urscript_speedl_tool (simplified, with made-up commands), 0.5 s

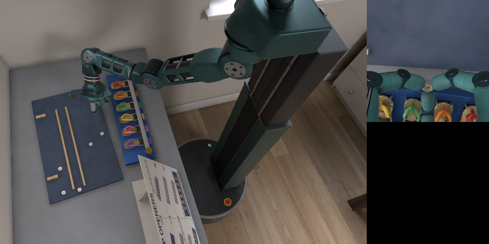R -285 1069 672, -1 100 0, 7 0 100, 11, tips 0 -14 136, 12 7 135, -12 7 135. Base. Camera 1135, 7 87 49, 100 -9 0

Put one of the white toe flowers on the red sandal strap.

speedl(in_tool([-0.052, 0.190, -0.012, 0.00, 0.01, 0.23]), a=5)
rq_move(255)
set_thumb([0.000, 0.000, 0.000])
set_index([0.000, 0.000, 0.000])
set_middle([0.000, 0.000, 0.000])
set_base([0.000, 0.000, 0.000])
